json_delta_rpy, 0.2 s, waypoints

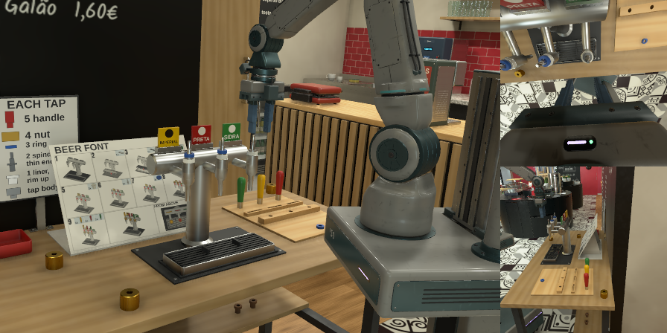R 301 -335 354, 1 1 -100, -86 -50 -1, 39. Base. Camera 531 971 581, -15 -96 -24, -99 14 6

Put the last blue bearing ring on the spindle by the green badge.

{"arm": {"position": {"x": -42.9, "y": -20.1, "z": -27.1}, "rotation": {"roll": 0.1, "pitch": 0.4, "yaw": 0.0}}}
